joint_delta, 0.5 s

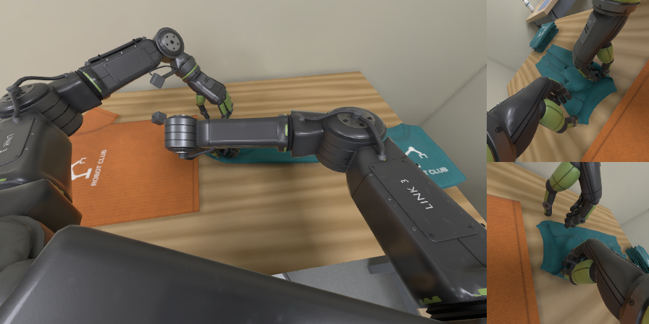R joints 80 -17 -97 82 -131 104 -62, 406 165 19, 0 0 -100, 94 -35 0, 1, tips 17 41 124, 22 59 126, 5 56 124, -14 61 123, -29 61 110. L joints 76 47 -75 78 113 -77 -67, 511 211 58, 0 0 -100, 6 100 0, 36, tips 15 -21 124, 21 -73 125, 4 -72 125, -13 -73 122, -27 -75 109. Torso joints 338. Base. Head 13 57. Camera 91 19 493, 53 12 -84, 23 -97 0

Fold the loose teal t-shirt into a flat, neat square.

R501502499497500496496536t497482500i499511499m498521500r501509499l502512498 L500500500500500500500501t500500500i500500500m500500500l500500500 B500500500
